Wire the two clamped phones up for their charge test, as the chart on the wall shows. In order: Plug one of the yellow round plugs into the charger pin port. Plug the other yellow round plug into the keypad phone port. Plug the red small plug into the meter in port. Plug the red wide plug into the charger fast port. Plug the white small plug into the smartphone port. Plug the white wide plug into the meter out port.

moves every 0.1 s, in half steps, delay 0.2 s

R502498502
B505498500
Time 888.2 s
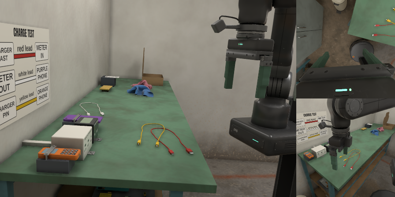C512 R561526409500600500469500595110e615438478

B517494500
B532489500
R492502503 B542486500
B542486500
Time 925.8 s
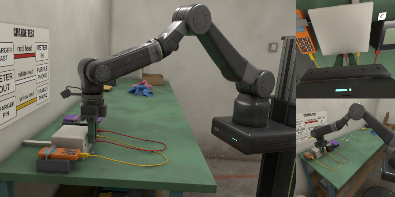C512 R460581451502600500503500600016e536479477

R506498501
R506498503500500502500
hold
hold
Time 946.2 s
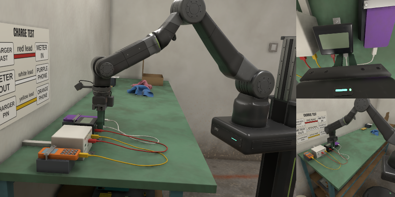C512 R461581487500600500501500600016e535468496

R504500502500500500511
hold
hold
hold
R502484500
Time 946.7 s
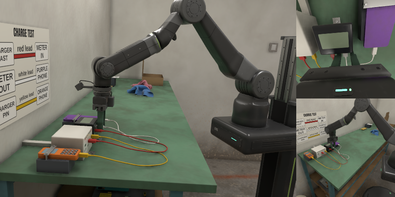C512 R461582488500600500501500600027e535468496

R502462500
R516438499500500500510
R536422499
R560420499500498500514
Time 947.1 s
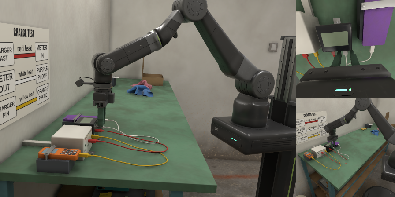C512 R462575488500600500501500600037e538464496

R578428499
R585438497500500500513
R585444497
R572452500500500500506
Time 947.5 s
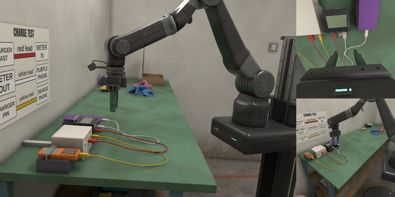C512 R474561487500600500501500600061e549453498

R552464501
R532478501500500498500
hold
R504498500
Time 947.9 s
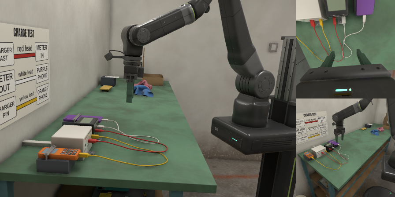C512 R488552487499600500501500600070e563442501

hold
hold
hold
hold
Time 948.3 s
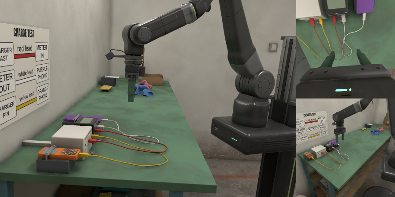C512 R488552487500600500501500600070e564441501

hold
hold
hold
hold
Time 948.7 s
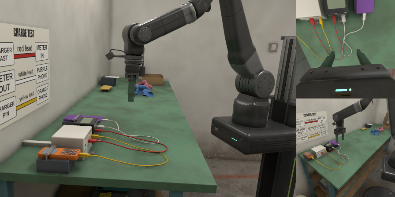C512 R488552487500600500501500600070e564441501

hold
hold
hold
hold
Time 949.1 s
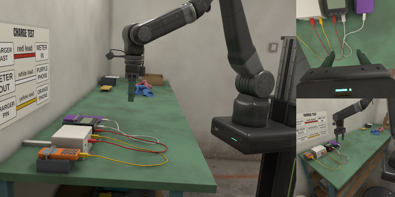C512 R488552487500600500501500600070e564441501

done
